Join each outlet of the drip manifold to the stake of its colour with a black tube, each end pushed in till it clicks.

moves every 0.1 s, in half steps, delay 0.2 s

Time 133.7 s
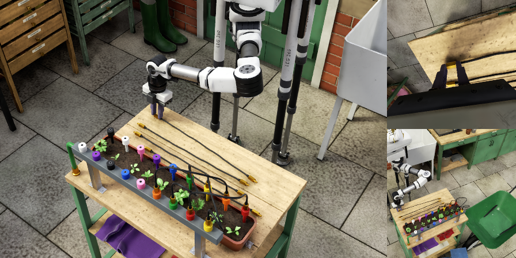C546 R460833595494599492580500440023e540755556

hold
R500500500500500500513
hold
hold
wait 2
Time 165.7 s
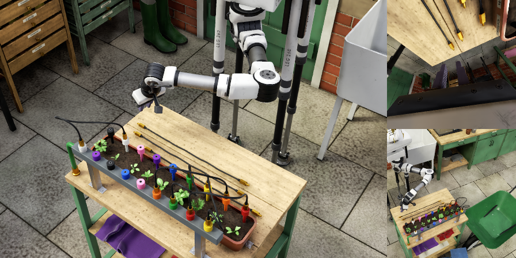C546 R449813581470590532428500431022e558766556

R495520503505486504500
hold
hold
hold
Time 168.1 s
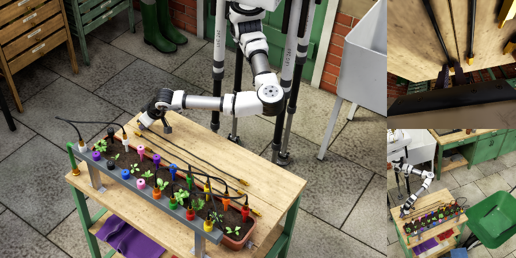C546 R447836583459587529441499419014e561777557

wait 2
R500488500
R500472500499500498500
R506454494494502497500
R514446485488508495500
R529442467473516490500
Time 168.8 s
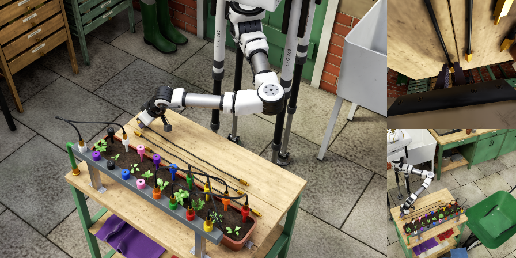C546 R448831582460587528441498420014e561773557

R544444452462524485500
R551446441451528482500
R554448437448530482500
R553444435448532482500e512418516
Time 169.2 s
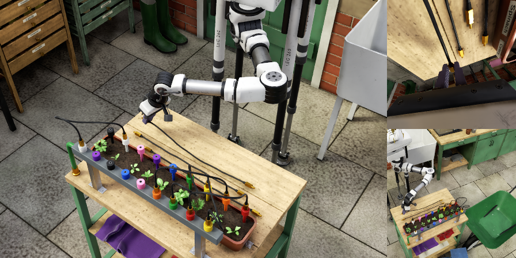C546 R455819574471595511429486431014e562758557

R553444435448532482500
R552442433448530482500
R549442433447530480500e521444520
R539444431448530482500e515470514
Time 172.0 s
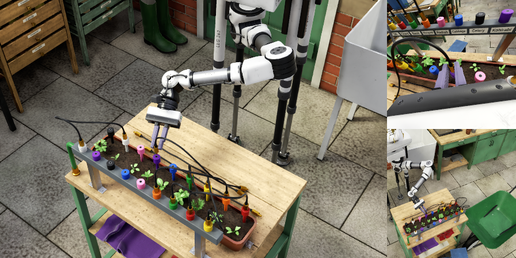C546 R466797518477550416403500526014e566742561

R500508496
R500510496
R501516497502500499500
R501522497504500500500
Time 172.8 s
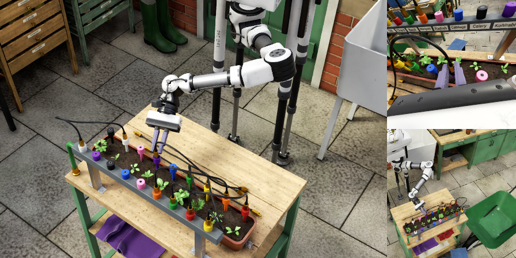C546 R466800518477551417403499526014e565743560

R501524497505500497500
R501532497507500496500
R501534497
R501532497
R501528497
R502530496
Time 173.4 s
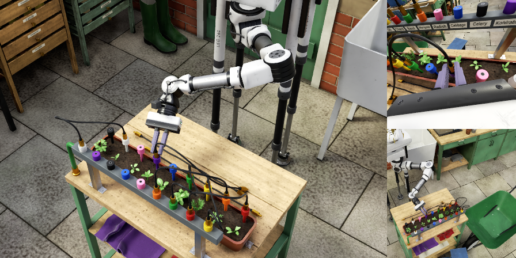C546 R466801518477551417404500526014e565744560

R502532496
hold
R501534497
hold
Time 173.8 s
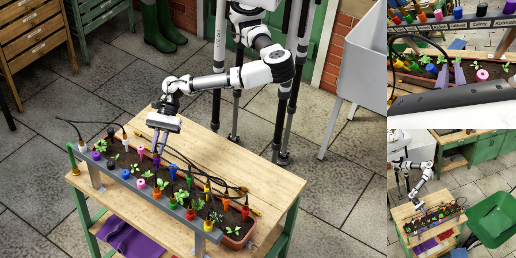C546 R466801518477550417404500526014e565744560

R502534496510498497500
R502534496
hold
R502536496510500497500
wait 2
R502536496
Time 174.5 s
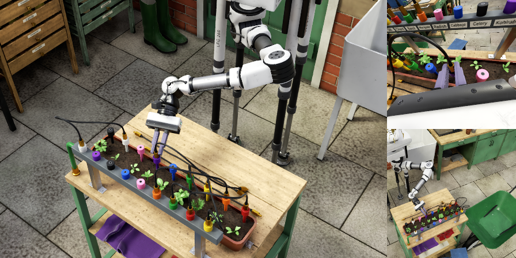C546 R466802518477550417404500526014e565745560

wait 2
R502536496512500497500
hold
R502534496510498497500
R501526497505498497500
R502516499503498498500
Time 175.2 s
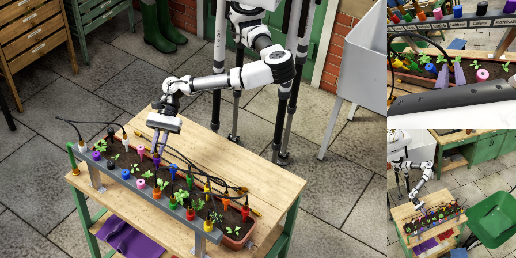C546 R466802518477551417404499526014e565745560

R502508499502500499500e501494502
R502502499500500500500e501492502
R502500499
hold
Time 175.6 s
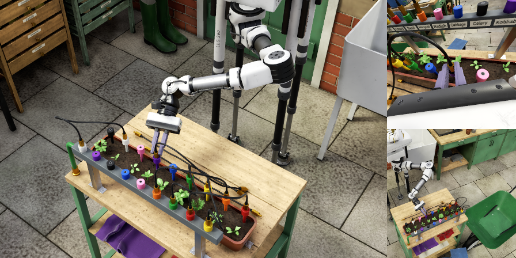C546 R466802518477550417403500526014e565744560

hold
R502500499500500500511
hold
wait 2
R501498502
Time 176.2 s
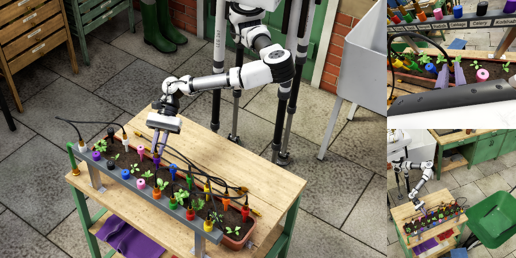C546 R466802517477550417404500526026e565744560

R502492508
R506482518
R511468528502502499500
R520456535505506497500
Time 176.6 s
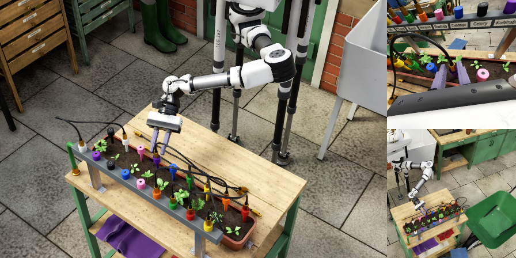C546 R467800519477551417403500526025e566742561

R541446532517516493500e580482530
R561442530528528489500e615490547
R574440524533534486500e626506554
R577438525534538483500e613502560
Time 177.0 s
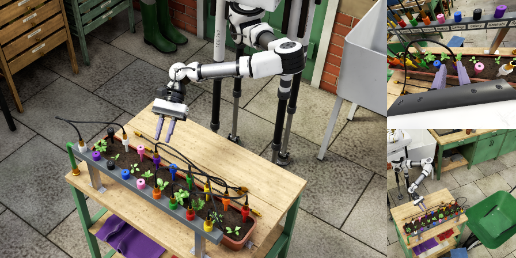C546 R474790525472560425407501536025e580738566

R577442522533538481500e591498558
R579448517532538479500
R584466505533538477500
R590486492531540473500
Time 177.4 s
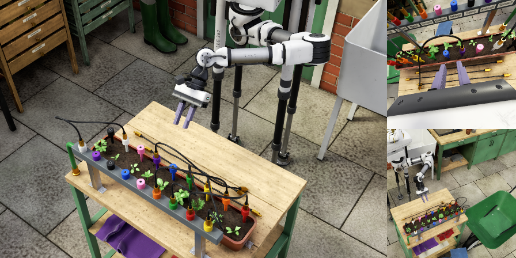C546 R490778530465579450419501559025e599738578

R599504480529540470500
R604514472529540467500
R608518470527542463500
R608518470525542463500
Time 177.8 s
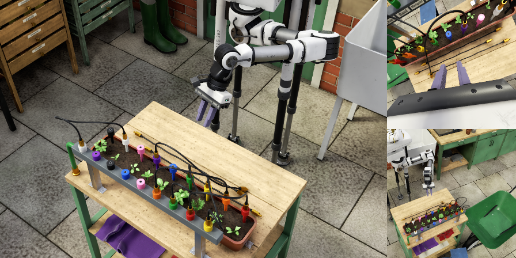C546 R509778527472593477438501579025e605740582

R608520470519542464500
R600528470515544466500e494494497
R581552468508546474500e501510497
R559578466503546485500e505532493
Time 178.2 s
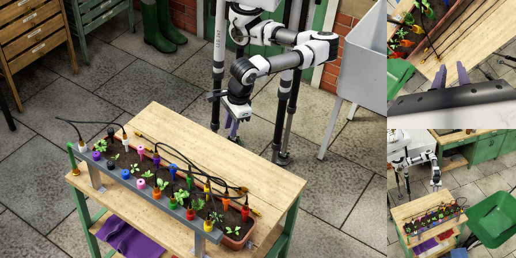C546 R531782522491600497465500594025e604740581

R540602465499544494500
R528606465499544498500
R518592471500536500500
R513568479500526500500
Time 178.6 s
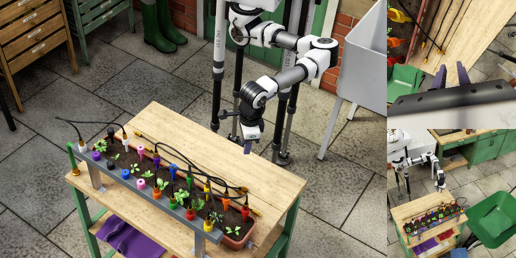C546 R540800515497600500496500600025e605749579

R507536489497514499500
hold
hold
R500500500500500500500
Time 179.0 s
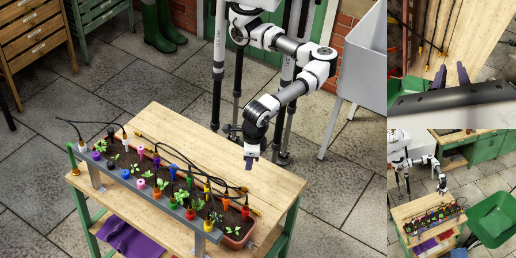C546 R542809512498600500509500600025e605754578

hold
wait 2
R500514496505490501500
R501530486512478505500
R501554474520464507500
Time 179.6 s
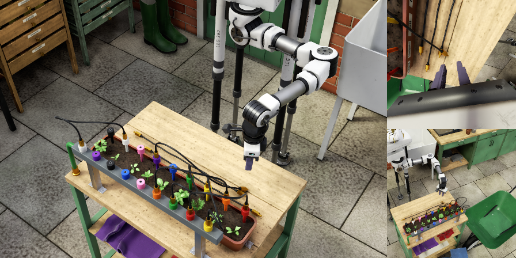C546 R542810512497600501507499600025e605755578

R498568469526458508500
R492574474523462508500
R486568483516470507500
R482556492507484505500
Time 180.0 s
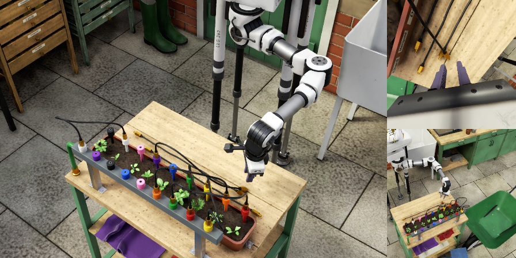C546 R542822507490598515481483597025e599763572

R482544497503494501500
R485530502
R491518501
hold
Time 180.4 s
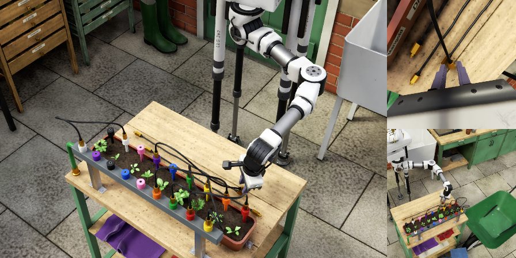C546 R538832506488598518474479594025e596768570

hold
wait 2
R498504501501500502500
hold
hold
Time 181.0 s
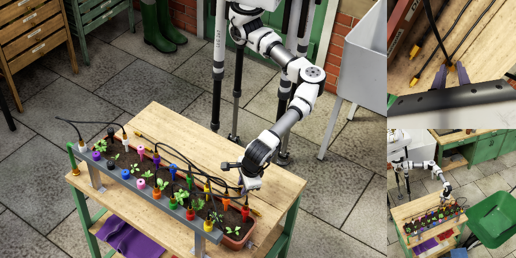C546 R538832506488598517474480595025e596769570

R498504501500500500475
hold
hold
hold
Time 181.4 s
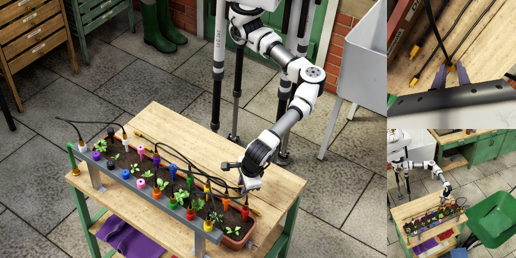C546 R538832506488598517474480594025e596769570

R498504501
hold
hold
hold
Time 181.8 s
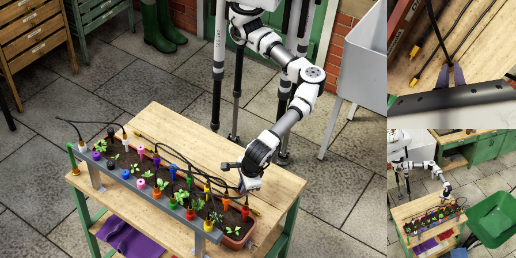C546 R538832506488598517474480594013e596769570

R503490501
R505474501
R501448502499500503500
R491426505496498505500
R468408509492494509500
R448394514488490516500
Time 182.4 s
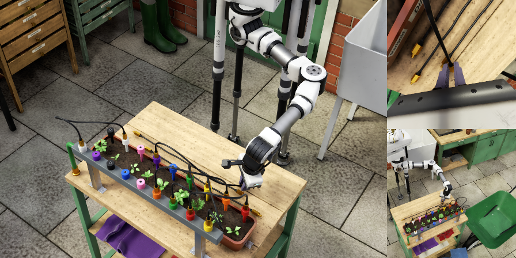C546 R538826506486598517474480594013e598765571

R434388517486488520500
R430386519486488520500
R428386519486488520500
R428386519486488520500
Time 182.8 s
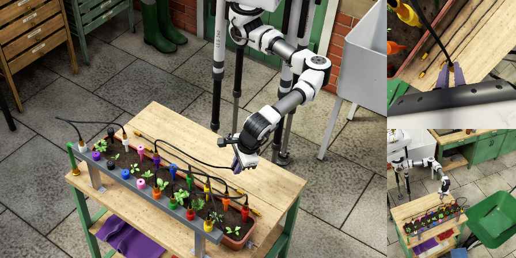C546 R527804509475597507469486594013e600756574

R422390517484488521500
R413398513484488521500
R399412509486488520500
R387424505486488520500
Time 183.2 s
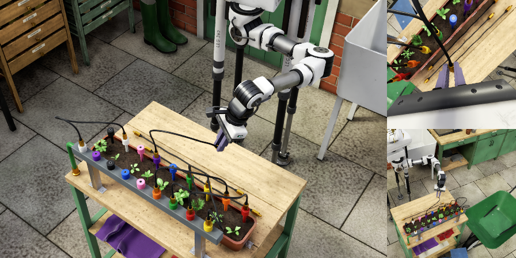C546 R512782512462592494462491592013e599748574

R382432503484488521500
R379436503484488521500
R375448500484488521500
R371464496484488521500
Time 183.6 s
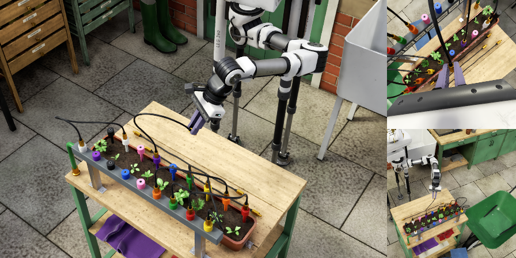C546 R489766513451585481456495589013e590742570

R369482492484488521500
R368492491484488521500
R366498492484488521500
R365500490484488521500
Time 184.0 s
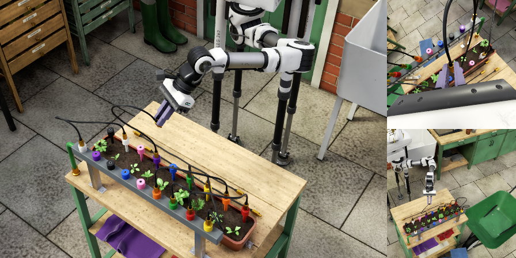C546 R463759512443575468449498586013e575738565

R368504488483488519500e409504478
R377516487485488518500
R394544485486488520500
R416568482485488518500
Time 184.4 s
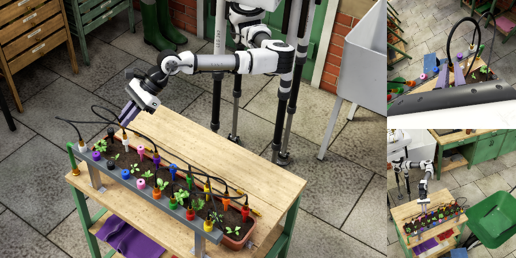C546 R436759510437563455442500581013e557738560

R440574484487490514500
R461562488490494510500
R480536493495496507500
R494516497
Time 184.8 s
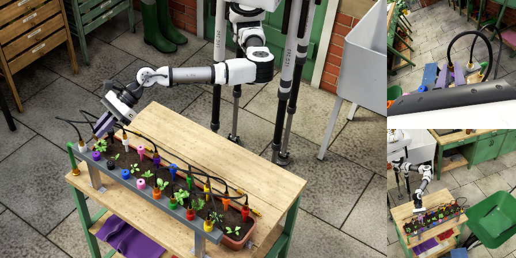C546 R420771508434551445436500577013e547746557

hold
hold
hold
hold
